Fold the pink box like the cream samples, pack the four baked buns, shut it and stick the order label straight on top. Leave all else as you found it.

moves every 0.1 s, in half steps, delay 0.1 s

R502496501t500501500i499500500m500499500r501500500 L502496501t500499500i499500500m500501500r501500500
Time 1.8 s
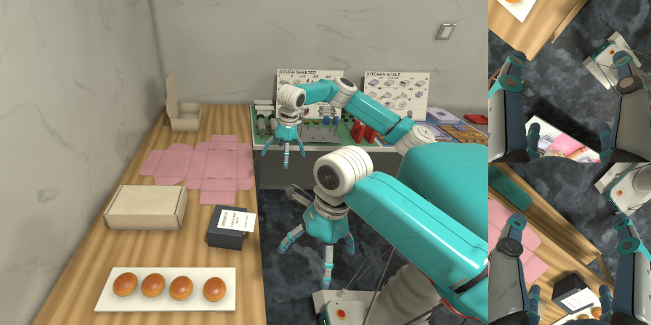C535 R539620438499600500499500400126t500427623i572500623m500572623r428500623e595577483 L542610332500600500501500600126t500573623i573500623m500427623r427500623e587569277

R507486492503486505500t500509500i491500500m500491500r509500500 L502492501t500491500i491500500m500509500r509500500
R510472480506466514500t500512500i488500500m500488500r512500500 L502486501t500488500i488500500m500512500r512500500
R514460473508452521500t500511500i489500500m500489500r511500500 L502480499t500489500i489500500m500511500r511500500
R517456470510448522500t500508499i490500499m500490499r510500499 L502480499t500492500i489500500m500511500r511500500
R515458469510448522500t500506500i490500500m500490500r510500500 L502484501t500494500i489500500m500511500r511500500
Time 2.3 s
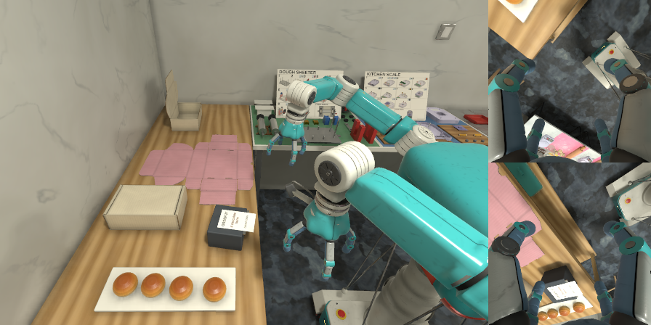C535 R541613432486599503529508405104t500441623i559500624m500559624r441500624e596574484 L542607332500600500501500600105t500559623i559500623m500441623r441500623e588567278

R513458470508448521500t500505500i489500500m500489500r511500500 Lt500495500i489500500m500511500r511500500
R514458473508448521500t500505500i488500500m500488500r512500500e513482504 Lt500495500i489500500m500511500r511500500
R517458472508448521500t500507500i489500500m500489500r511500500e515480504 Lt500494500i489500500m500511500r511500500
R512468479508462515500t500508500i489500500m500489500r511500500 Lt500492500i489500500m500511500r511500500
R507486490504484507500t500508500i488500500m500488500r512500500 Lt500491500i488500500m500512500r512500500
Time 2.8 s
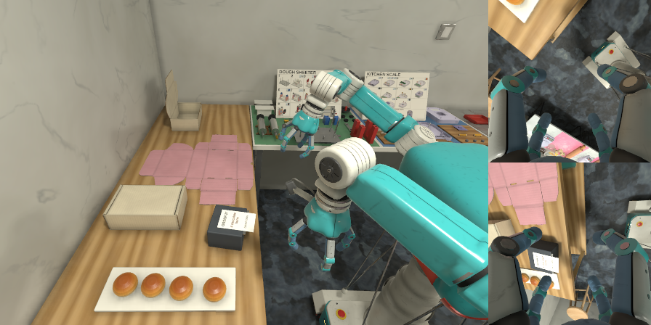C535 R544603425466594501565524428079t500450623i543500623m500543623r457500623e600570484 L542606332500600500501500600080t500550624i543500624m500457624r457500624e588567278

R502496499t500508500i488500500m500488500r512500500 Lt500491500i488500500m500512500r512500500
Rt500508500i488500500m500488500r512500500 Lt500492500i488500500m500512500r512500500
Rt500512500i487500500m500487500r513500500 Lt500489500i487500500m500513500r513500500
Rt500512500i487500500m500487500r513500500 Lt500488500i487500500m500513500r513500500
Rt500512500i487500500m500487500r513500500 Lt500487499i487500499m500513499r513500499
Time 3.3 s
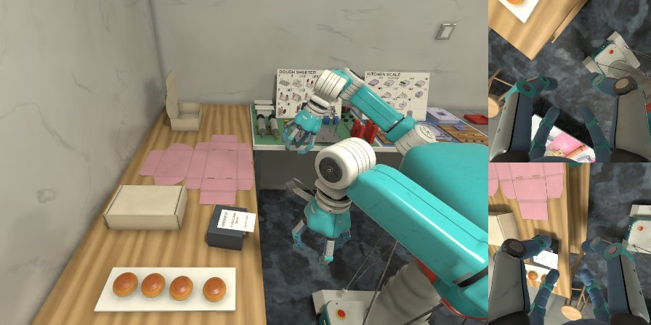C535 R544603425466594501565524428046t500465623i525500624m500525624r475500624e600570484 L542606332500600500501500600047t500535624i526500624m500474624r474500624e588567278

R502496499t500513499i494500499m500494499r506500499 L504494499t500487499i493500499m500507499r507500499
R504494499t500513499i494500499m500494499r506500499 Lt500487499i494500499m500506499r506500499
Rt500508500i497500499m500497499r503500499 Lt500491500i499500500m500501500r501500500
Rt500505498i486500495m500486495r514500495 Lt500495497i487500495m500513495r513500495
R502498501t500502500i499500500m500499500r501500500 Lt500498500i499500500m500501500r501500500
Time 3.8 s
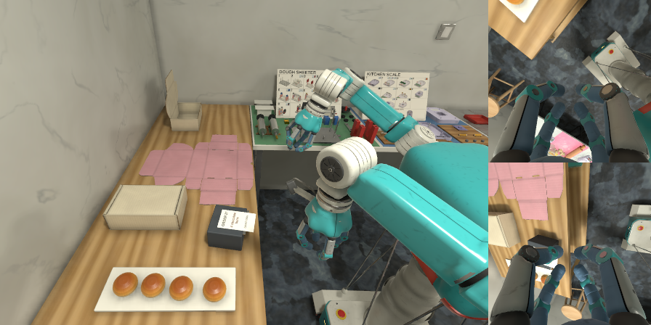C535 R544602425466594501565524428020t500481623i515500622m500515622r485500622e600570484 L542605332500600500501500600021t500519622i516500622m500484622r484500622e588567278

Rt500506497i492500496m500492496r508500496 Lt500494498i492500496m500508496r508500496
Rt500501501i505500502m500505502r495500502 L503498503502500501500t500500502i504500502m500496502r496500502
Rt500503499i495500498m500495498r505500498 L504498507504502499500t500499500i496500499m500504499r504500499
Rt500509496i485500492m500485492r515500492 L506500514509504498500t500491495i486500492m500514492r514500492
Rt500501500i499500500m500499500r501500500 L510502524515506498500t500497499i497500499m500503499r503500499e503496497
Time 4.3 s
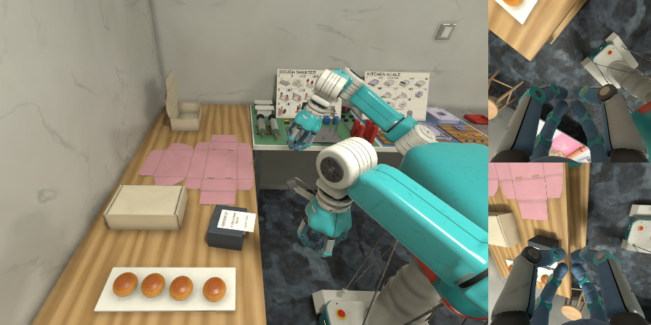C535 R544602425466594501565524428008t500486621i508500620m500508620r492500620e600570484 L542606334501600503503497600010t500514621i509500620m500491620r491500620e588568278

Rt500505498i494500497m500494497r506500497 L512504531520506497500t500502502i507500503m500493503r493500503e504496495
Rt500495503i510500504m500508503r490500504 L515500540524506497500e502502492
Rt500496503 L518500547528508496500e502502492
Rm500507503 L520498552533508495500e503502490
Rm500504502 L525494557537506494500e503502488
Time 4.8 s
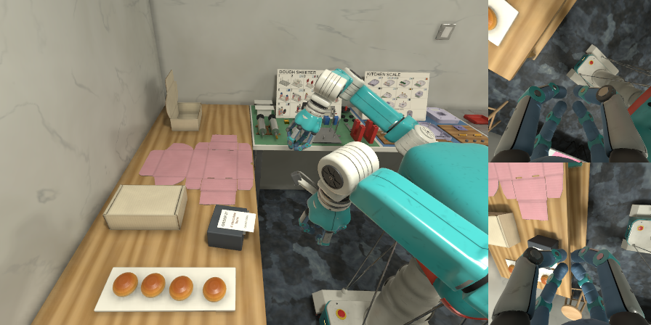C535 R544602425466594501565524428016t500484623i515500622m500514622r485500622e600570484 L546607345505596526509474596018t500516623i515500623m500485623r485500623e589567276

L526488562542504491500e504504487
L525482564546502491500e504504485
L525474566550498492500e507502483
L522466567551494490500e507502483
L519458564553490488500e505506483
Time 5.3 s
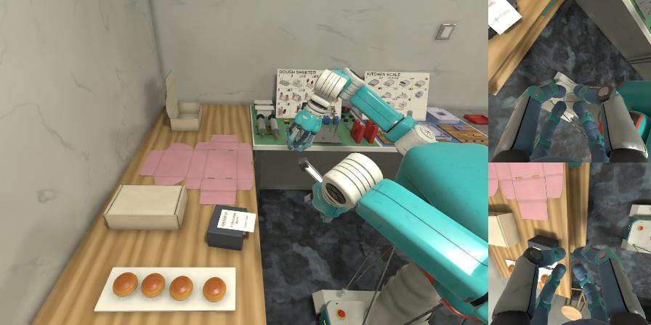C535 R544602425466594501565524428018t500484623i516500623m500516623r484500623e600570484 L552601364511576564505435576018t500516623i515500623m500485623r485500623e590568272

L510454557553484488500e508504481
L501450548554476487500e508504479
L489444538553470484500e508504479
L476448526549464481500e508506479
L463456514545458480500e509504482
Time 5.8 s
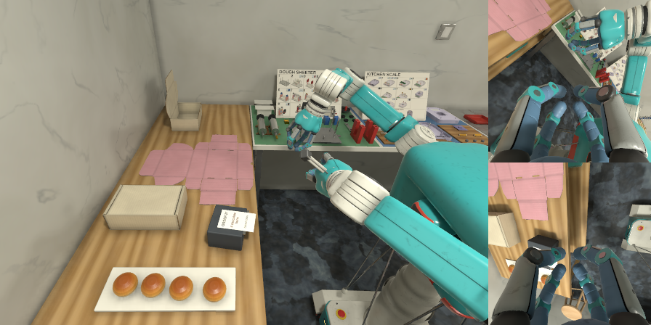C535 R544602425466594501565524428018t500484623i516500623m500516623r484500623e600570484 L550588377499536593481408535018t500516623i515500623m500485623r485500623e592569267

L450466500540452478500e510506480
L442480483532446476500e510506480
L436496469527440472500e510506480
L439508466523440465500
L448508477522446454500e498502499
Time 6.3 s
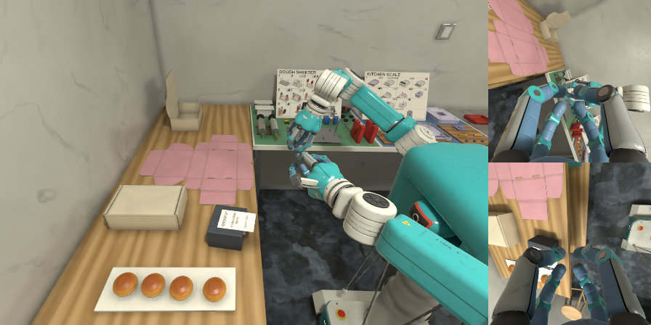C535 R544602425466594501565524428018t500484623i516500623m500516623r484500623e600570484 L533584372457514589452413490018t500516623i515500623m500485623r485500623e595570263

L464500496524454447500e492496514
L477502508523462442500e489494522
L487508509519464441500e489494524
L490512499514464444500e492492521
L482502476508460452500e499490512
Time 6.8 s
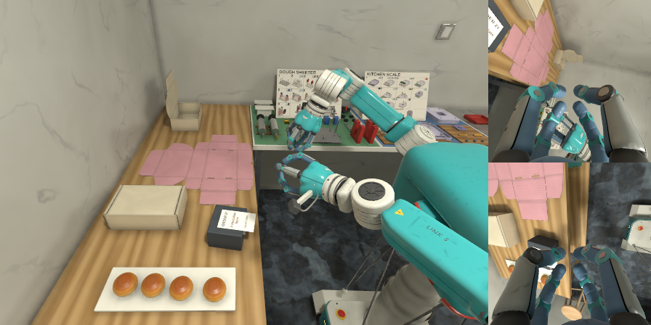C535 R544602425466594501565524428018t500484623i516500623m500516623r484500623e600570484 L526587371436527572427451453018t500516623i515500623m500485623r485500623e592568268

L474488447497454462500e505488504
L476478424489456466500e511484497
L492480421485462466500e515484492
L509490426483470466500e514486494
L522508433479476465500e512490493
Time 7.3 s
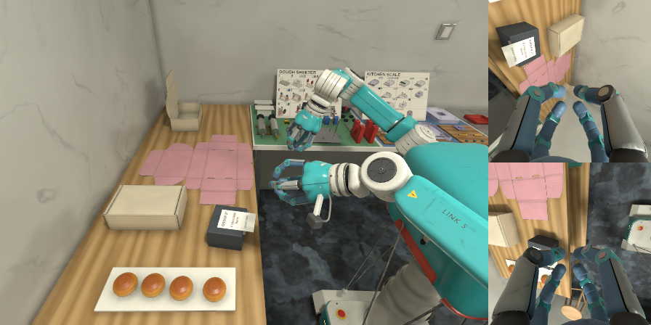C535 R544602425466594501565524428018t500484623i516500623m500516623r484500623e600570484 L522585353428555543435469431018t500516623i515500623m500485623r485500623e595565267

L531526436477480464500e508494494
L536540440475484466500e504500493
L540546443474488467500e502504492
L540542447475490470500e500506492
L541534452477492472500e500506494
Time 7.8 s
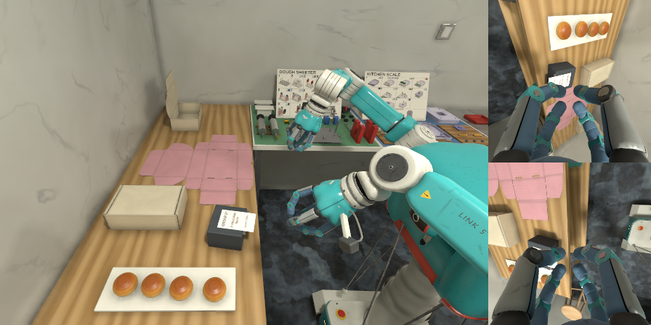C535 R544602425466594501565524428018t500484623i516500623m500516623r484500623e600570484 L532596336446582518436473428018t500516623i515500623m500485623r485500623e597565264

L540528457479494473500
L533522464481496478500
L529514471485498481500
L526510476488498484500
L520506481493498490500
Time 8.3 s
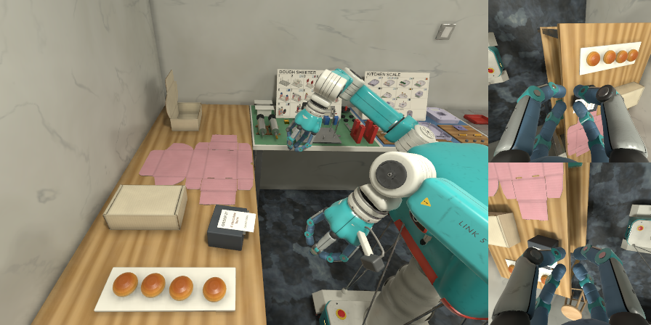C535 R544602425466594501565524428018t500484623i516500623m500516623r484500623e600570484 L541602326463593503433476430018t500516623i515500623m500485623r485500623e597565263

L514504487495500494500
L508500494497500497500
hold
hold
hold
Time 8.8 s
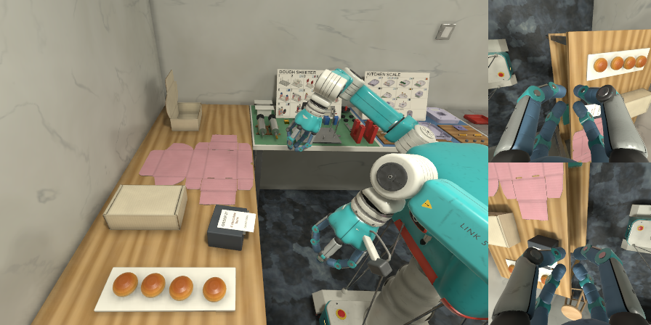C535 R544602425466594501565524428018t500484623i516500623m500516623r484500623e600570484 L543603325466594500433476430018t500516623i515500623m500485623r485500623e597565263

Le494508500
R502486501e489512501 L502486501e482522497
R502470499e478518498 L502470501e473526498
R502456499e474512495 L502454501e472518502
R502448501e478502491 L502448499e475510507
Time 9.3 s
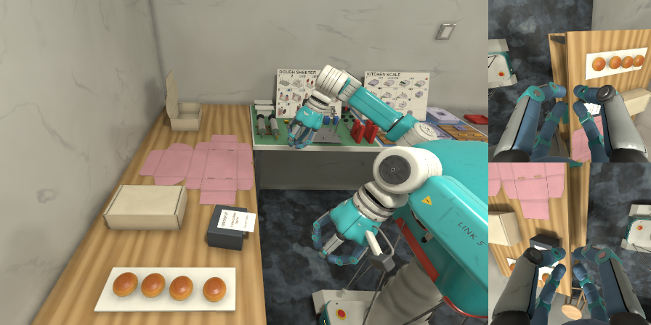C535 R544597425466594500565524428018t500484623i516500623m500516623r484500623e596572484 L543597325466594500433476430018t500516623i515500623m500485623r485500623e593569263

R502450501e480498490 L502452499e479506508
R500464500e484500491 L500464500e481506509
R498482499e485510494 Le483514508
Re489514495
hold
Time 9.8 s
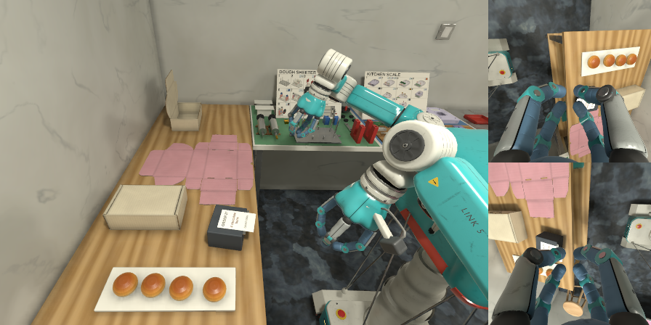C535 R544590425466594500565524428018t500484623i516500623m500516623r484500623e592573482 L543590325466594500433476430018t500516623i515500623m500485623r485500623e588571265

hold
hold
hold
B499500497
B498500491
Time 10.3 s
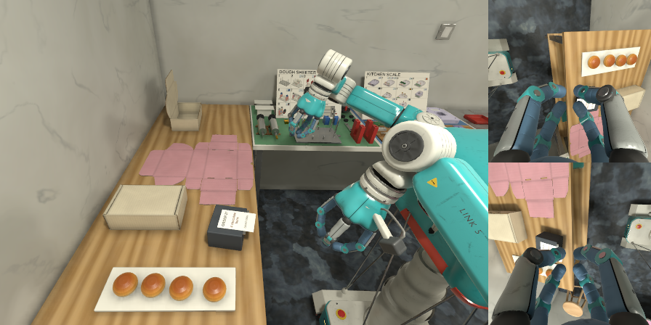C535 R544590425466594501565524428018t500484623i516500623m500516623r484500623e592573481 L543590325466594500433476430018t500516623i515500623m500485623r485500623e588571265

B496500481
B494500471
R506496502 B492499462
L501496502 B490498454
R501498502 B489497446
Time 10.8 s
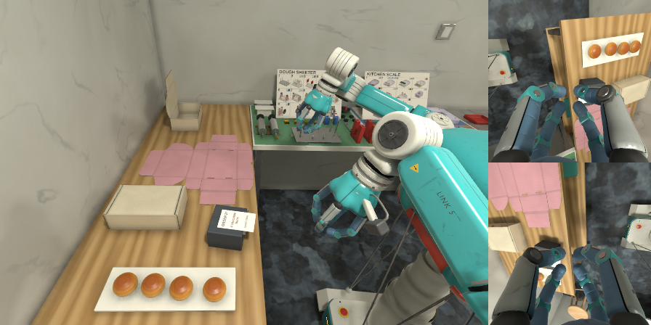C535 R554590436466594504557524422018t500484623i516500623m500516623r484500623e608573487 L542590337466594504426476438018t500516623i515500623m500485623r485500623e581571272

B488495438
R502498501 L500498500 B486494429
B485492420
R504496501 L501498502 B484491410
B483489403
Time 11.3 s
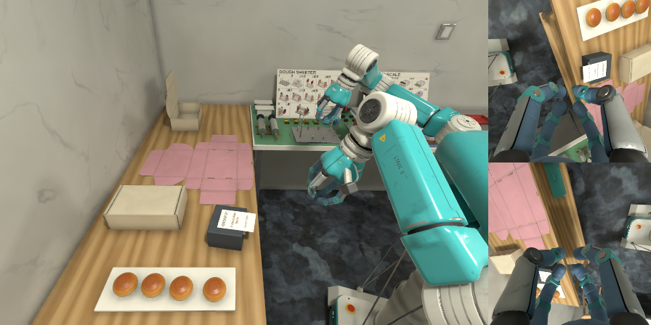C535 R577589455468594511540524412018t500484623i516500623m500516623r484500623e640573494 L545590360467594511415476454018t500516623i515500623m500485623r485500623e570571289

B483487395
R502498501 B484485391
B485483391
L499498502 B486481389
B486479391
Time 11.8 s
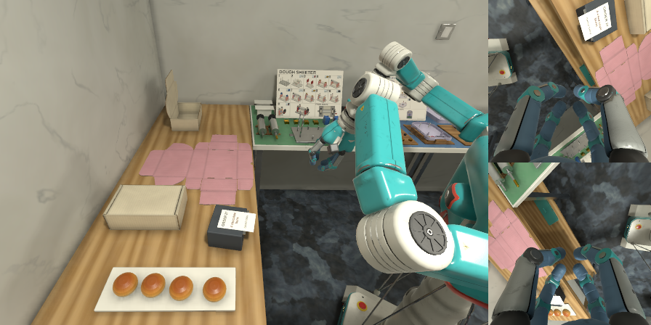C535 R614590473472594520513524404018t500484623i516500623m500516623r484500623e685573493 L555590392472594520405476481018t500516623i515500623m500485623r485500623e558571317

B486476395
B487474398
B488471402
R499498502 B488469408
B489467413
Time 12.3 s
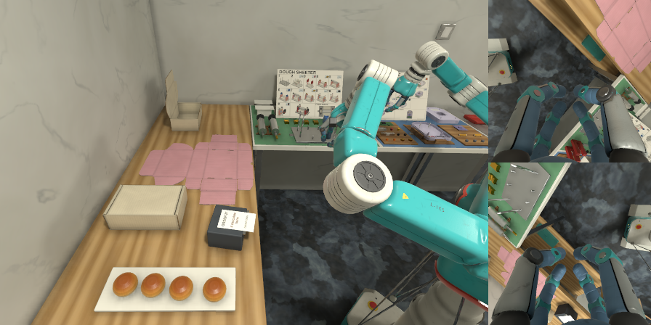C535 R648590482478594526487524404018t500484623i516500623m500516623r484500623e723573481 L571590419478594526403476507018t500516623i515500623m500485623r485500623e554571345

B490465420
L500498500 B491463431
B492461443
R497496497 B494459451
L501498498 B496458465
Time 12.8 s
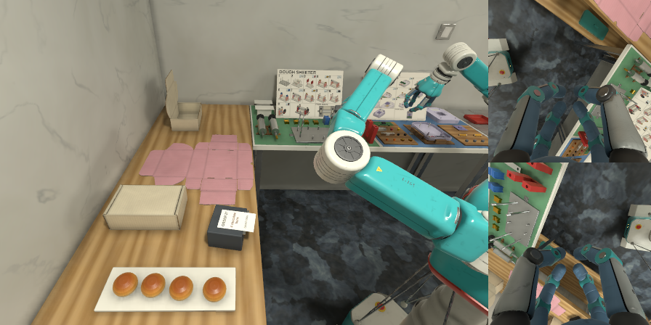C535 R673589483484594530469524408018t500484623i516500623m500516623r484500623e746573469 L585590436484594530406476525018t500516623i515500623m500485623r485500623e555571367

B497456485
L495498496 B501455498
R498494493 B508454499
B518454511
B527454513
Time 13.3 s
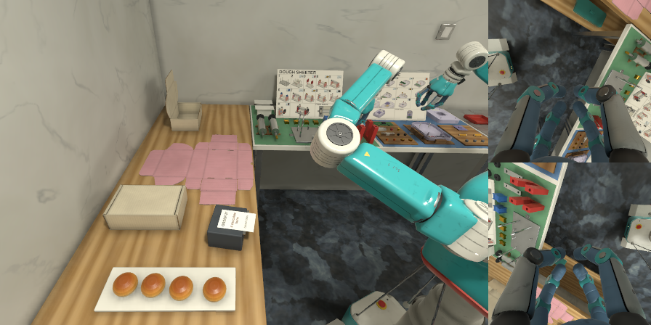C535 R681589488486594531462524411018t500484623i516500623m500516623r484500623e751573469 L589590447486594531408475532018t500516623i515500623m500485623r485500623e553571381

R493500502 B535455511
R501498498500498500500 B543455509
R503496497 B551455506
R500498500500500500500 B557455504
B562456503
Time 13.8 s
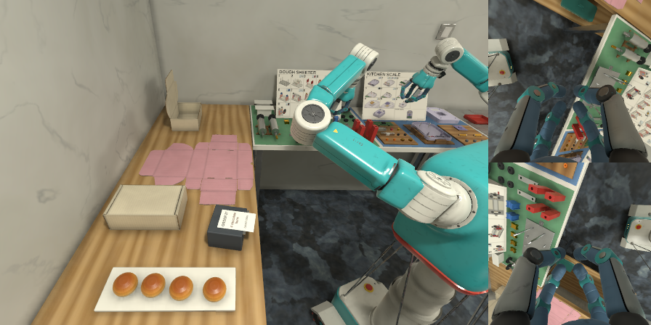C535 R676589512487594532459524412018t500484623i516500623m500516623r484500623e746573489 L583590476487594532410476536018t500516623i515500623m500485623r485500623e544571411

R502498501 B566456502
B567456502
B567456502
B566457503
B563457504
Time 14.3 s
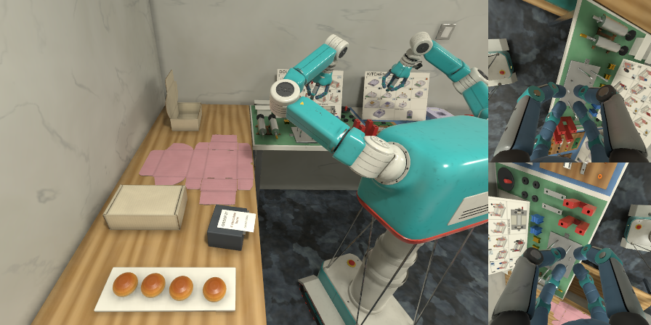C535 R672590547490594533452524416018t500484623i516500623m500516623r484500623e741573518 L577590517490594533413476543018t500516623i515500623m500485623r485500623e534571455

B559457505
B552457507
B545457509
B537457512
B528457514
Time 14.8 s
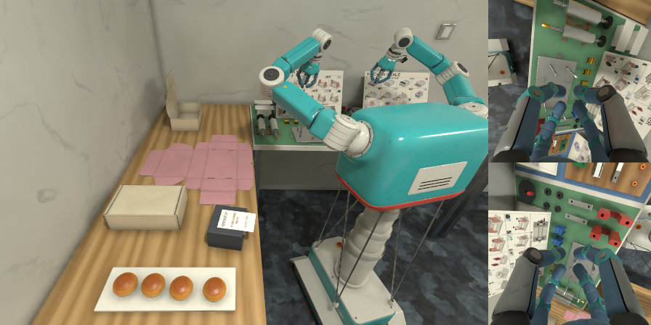C535 R671590573492594533448524418018t500484623i516500623m500516623r484500623e739573540 L574590549492594533415476547018t500516623i515500623m500485623r485500623e528571489

B518457517
L500496494 B508457520
B501457525
R499496496 B498457530
B498458524
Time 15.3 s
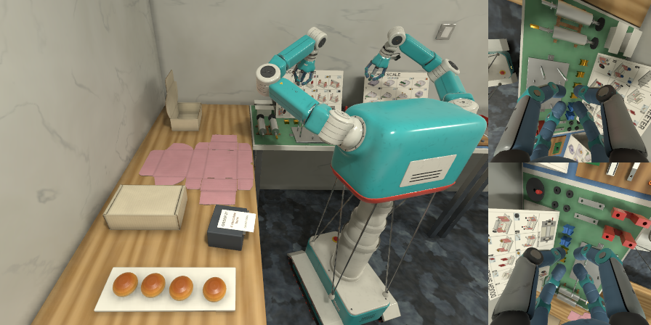C535 R665589579490594533451524416018t500484623i516500623m500516623r484500623e733573550 L569590551490594533413476544018t500516623i515500623m500485623r485500623e525571490

B500460524
B503460537
R499498498 L499498498 B504460556
R495496496 B505461572
L497496495 B505464576
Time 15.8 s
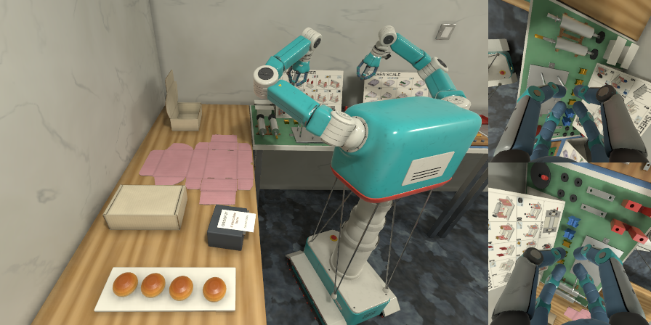C535 R653590583487594532458524412018t500484623i516500623m500516623r484500623e724573560 L560590546487594532410476536018t500516623i515500623m500485623r485500623e522571482

L500498500 B507466580
R499500502 B508468589
R496498499 B510471596
L499498498500498500500 B511474600
R500498500 B512478603
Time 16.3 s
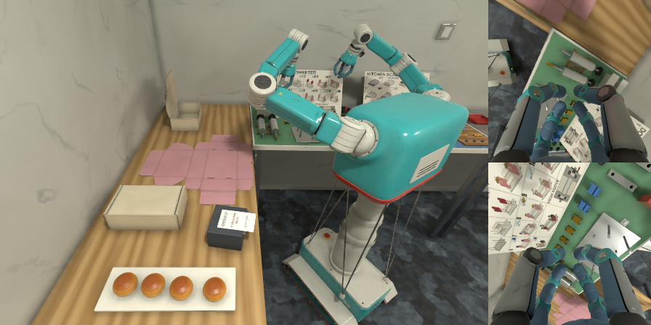C535 R622589586481594528479524405018t500484623i516500623m500516623r484500623e696573580 L540590529480594528404476514018t500516623i515500623m500485623r485500623e517571458

B513481608
R497498497500498500500 L499498498 B513484609
B514488608
B516492603
B517495600
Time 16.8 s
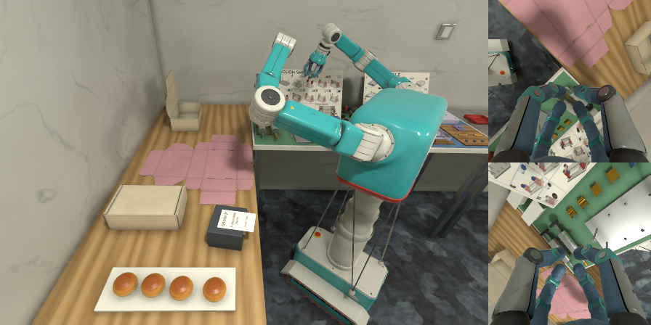C535 R580589578472594520511524404018t500484623i516500623m500516623r484500623e652573596 L520590498472594520404476483018t500516623i515500623m500485623r485500623e521571424

B517498599
B517501594
B518505585
B518508577
R500498500 L498498499 B517510568
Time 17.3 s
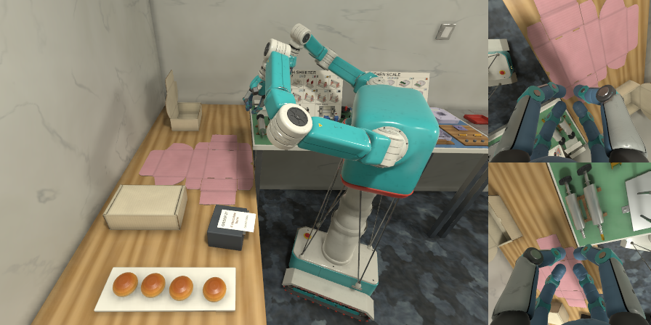C535 R539590557467594510543524413018t500484623i516500623m500516623r484500623e601573597 L509590461467594510416476452018t500516623i515500623m500485623r485500623e535571391

B516513554
B514516542
R501498502500502500500 L499498502500502500500 B512518532
L499498502 B510520525
B507522518
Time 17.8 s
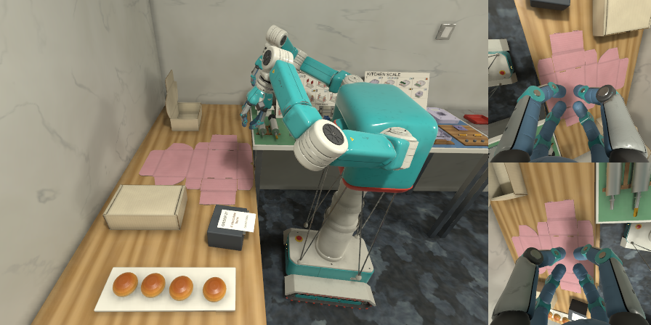C535 R514590535466594503561524424018t500484623i516500623m500516623r484500623e565573589 L507590435466594503428476434018t500516623i515500623m500485623r485500623e549571373

B504523511
B502525506
L506494502 B501525506
B499526503
hold
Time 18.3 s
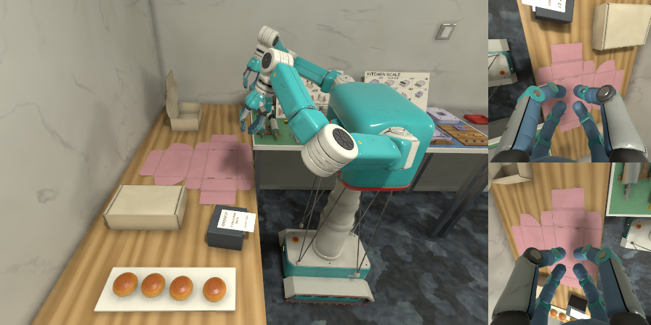C535 R508590530466594501564524427018t500484623i516500623m500516623r484500623e558573586 L505590430466594501431476431018t500516623i515500623m500485623r485500623e550571370

hold
R504496501
hold
hold
hold
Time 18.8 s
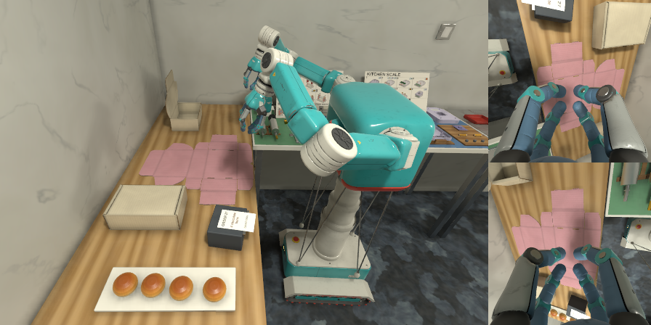C535 R509590531466594501564524427018t500484623i516500623m500516623r484500623e558573586 L505590431466594501431476431018t500516623i515500623m500485623r485500623e550571370

hold
hold
hold
hold
R465532506504500501500t500493500i507500500m500508500r493500500e505492504 L467534505496510501500e497502503 B500500500
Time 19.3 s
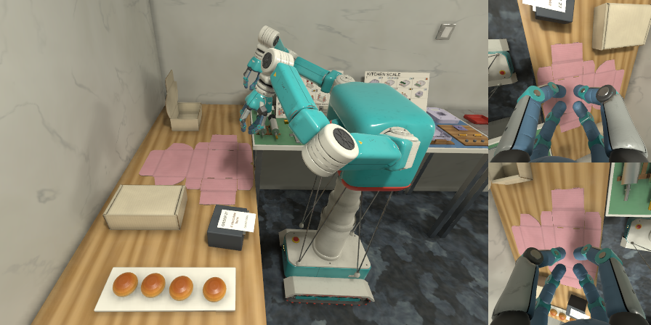C535 R509590530466594501564524427018t500484623i516500623m500516623r484500623e558573586 L506590430466594501432476431018t500516623i515500623m500485623r485500623e551571370

R428566517508502502500t500487500i513500500m500514500r487500500e502496501 L435568508491520502500e488518511
R410582524508502502500e490516491 L416584509491524502500e480536517
R412582522509502505500 L418586509491526502500
R417578521509502505500 L422582509491524504500
R415578521509502505500 L422582511491524504500
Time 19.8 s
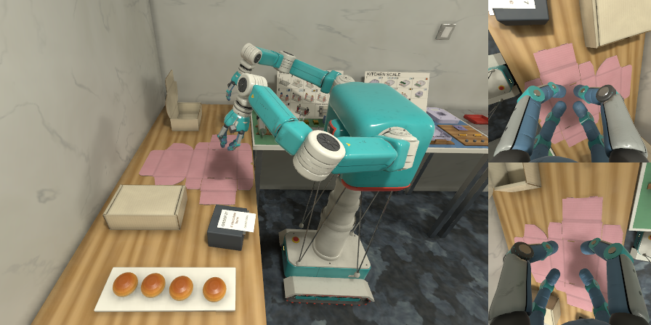C535 R487610536464593509563531429044t500471623i528500623m500529623r472500623e554578583 L485612432465594500419470449018t500516623i515500623m500485623r485500623e546580376

R413580520509502505500 L420582510491524504500
R413580518509502505500 L420582510489526503500
R413580520509502505500 L420582510489526503500
R415578521509502505500 L422584509491524504500
R422580519507502504500 L429584508493520502500
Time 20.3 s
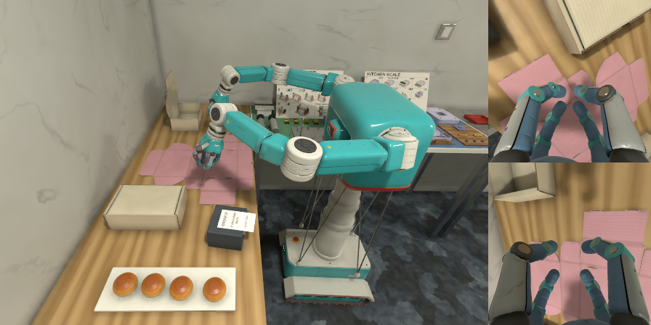C535 R463633542462591517560539430045t500471623i529500623m500529623r471500623e546589568 L463635435463593500411465472018t500516623i515500623m500485623r485500623e540591390

R433582514507502504500 L442586506493518502500
R459588511 L463588504495512503500
R484584506 L485582502
R497550503 L496550501
R500514500
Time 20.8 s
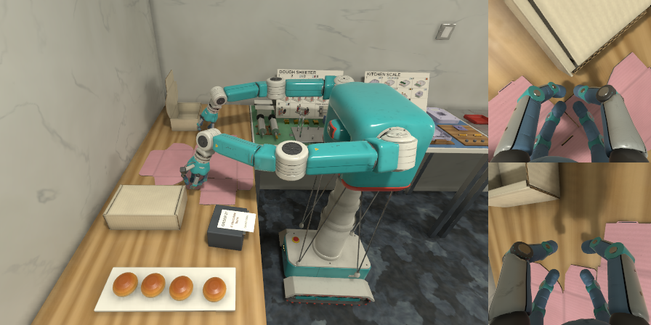C535 R453654544461590521559542431045t500471623i529500623m500529623r471500623e544601554 L454656436463593500409463482018t500516623i515500623m500485623r485500623e539602403

R502498499 L502496501
hold
hold
R504524501 L501524502
R506548502 L499548502
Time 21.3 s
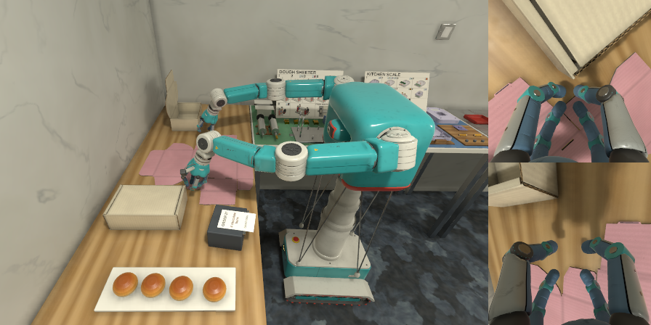C535 R453656544460589520559542431045t500471623i529500623m500529623r471500623e544602554 L454658436462593500409463482018t500516623i515500623m500485623r485500623e539603404

R503548503 L499548502
R501526502 L501526502
R502508499 L504510501
R502500499
hold
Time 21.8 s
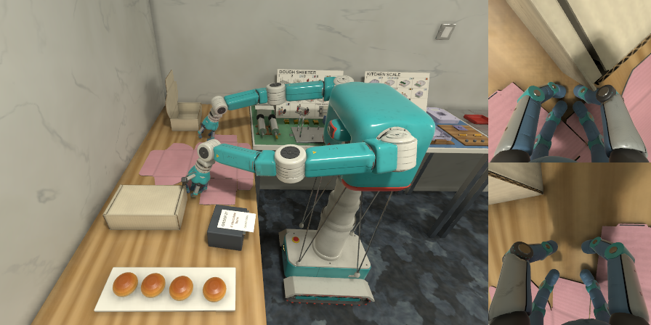C535 R453664545460589520559542431045t500471623i529500623m500529623r471500623e544606553 L454666436463593500409463482016t500516623i515500623m500487622r485500623e540607407

Lm500497502
Lm500496502
R502502501
R500504500 Lm500495503
R500504500 Lm500494503
Rm500502501
Rm500503501 Lm500493503
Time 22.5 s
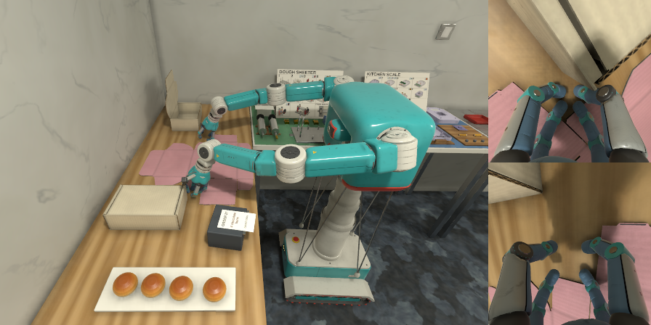C535 R453664544460590520559542431043t500471623i529500623m500527622r471500623e544606552 L454665436462593500409463482016t500516623i515500623m500487622r485500623e540607407

R501502502
Rm500504502 Lm500492503
Rm500505502
R502500501502500501500 L502500499m500491504
R509500490m500506502 L517498499
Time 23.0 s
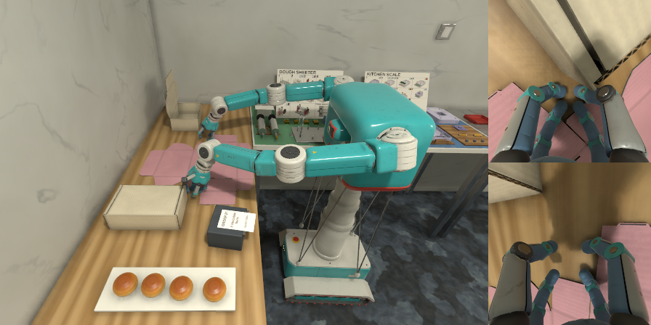C535 R453664544460589520559542431043t500471623i529500623m500527622r471500623e544606552 L454665436462593500409463482017t500516623i515500623m500486622r485500623e539607406

R519498478 L537494496m500491504
R539496474m500507502 L555494491m500491503
R556498479m500507502 L565496486
R565500486m500507502 L571498485e515496421
R569500485e516492561 L571498485
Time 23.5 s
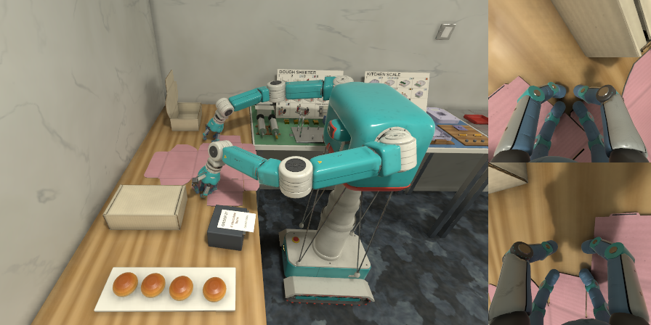C535 R463664540460589521559543431043t500471623i529500623m500528623r471500623e547606566 L467665434462593500409463482021t500516623i515500623m500482624r485500623e542607387

R569502485m500508502 L571500485
R567502486501498498500 L568500487m500496501
R560502488 L560500488
R548498491t500496500i504500500m500512501r496500500 L545494490t500499500i499500500m500501500r501500500
R528474498t500488500i512500500m500522500r488500500 L519470493i500500501r500500501
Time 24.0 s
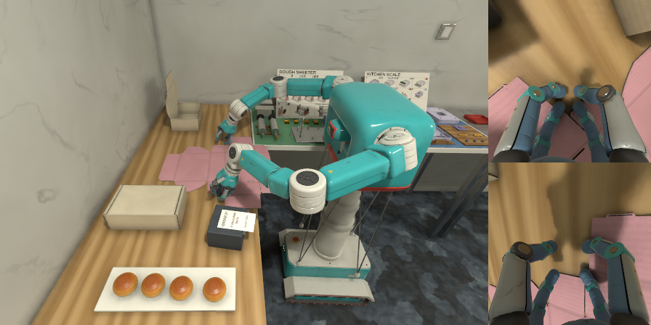C535 R479663536460589521560543432046t500470623i530500623m500529624r470500623e550605577 L483665431463593500409463482021t500516623i515500623m500481624r485500623e546606373

R509450505t500488500i513500500m500524499r487500500 L495446496
R501456504m500514499 L491454502m500502499
Ri505500500m500500499r495500500 Lm500502499
Rm500493500
Li500500499r500500499
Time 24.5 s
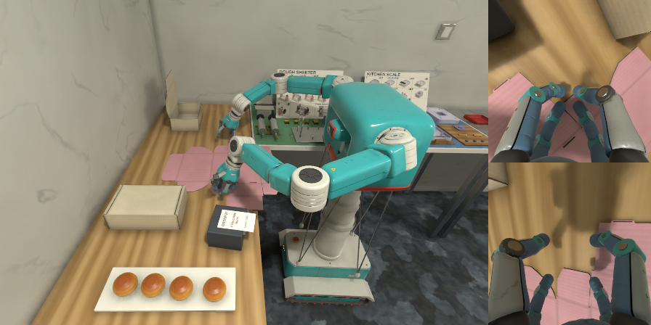C535 R479657537460589521560542432074t500458623i542500623m500547623r458500623e551601579 L482658430463593500409463482018t500515623i516500624m500484623r484500624e546603373

R506496495499500502500t500505500i496500500m500497500r504500500 L498496499504498501500
R527496466496498507500t500512500i488500500m500491500r512500500 L490488499523498500500
R549496433493496510500t500512500i488500500m500488500r512500500 L477482500542500498500
R560494415492494512500t500506500i489500500m500488500r511500500 L471478498552500499500
R561494414494494513500t500504500i495500500m500493500r505500500 L471478500554498499500
